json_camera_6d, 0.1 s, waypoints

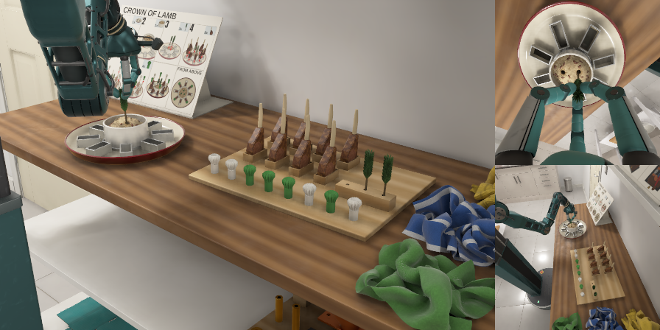R -301 -177 1441, 0 92 40, -58 32 -74, 10, tips 0 -11 152, 12 7 151, -13 7 152. Base. Camera 1415, -1 -92 -40
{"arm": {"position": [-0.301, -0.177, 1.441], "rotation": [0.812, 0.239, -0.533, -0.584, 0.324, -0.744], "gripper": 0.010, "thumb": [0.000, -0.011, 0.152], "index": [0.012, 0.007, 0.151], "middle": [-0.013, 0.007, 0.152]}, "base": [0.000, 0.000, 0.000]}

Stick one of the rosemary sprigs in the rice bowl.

{"arm": {"position": [-0.302, -0.170, 1.444], "rotation": [0.812, 0.242, -0.531, -0.584, 0.332, -0.741], "gripper": 0.000, "thumb": [-0.001, -0.003, 0.148], "index": [0.000, 0.003, 0.146], "middle": [0.000, 0.000, 0.144]}, "base": [0.000, 0.000, -0.001]}
